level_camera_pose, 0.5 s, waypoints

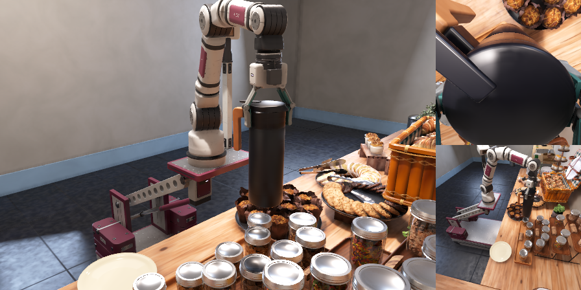R 125 210 877, 1 100 0, 96 -1 26, 93. Camera 608, 0 30 95, 100 1 0
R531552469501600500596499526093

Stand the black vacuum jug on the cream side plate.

R485556457501600500597499526074
